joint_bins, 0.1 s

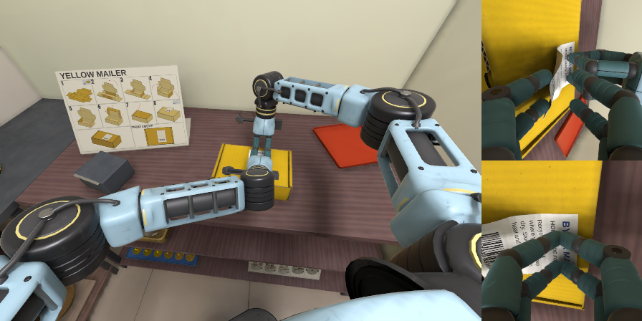R joints 88 46 -97 69 -80 87 -124, 536 -303 88, -14 10 -99, 82 -55 -17, 0, tips 19 -5 129, 19 4 127, -19 4 127, -19 -5 129. L joints 77 -14 -101 80 -157 63 82, 468 -258 117, 69 -44 -57, 47 -32 82, 19, tips 19 18 131, 19 -18 131, -19 -22 131, -19 17 131. Torso joints 674. Base. Camera 123 -35 573, 61 -28 -74, -42 -91 0

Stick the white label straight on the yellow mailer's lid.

128 128 128 127 128 128 128 0 128 128 128 128 128 128 128 128 128 128 128 128 128 128 128 128 128 128 128 43 128 128 128 128 128 128 128 129 128 128 128 128 128 128 128 128
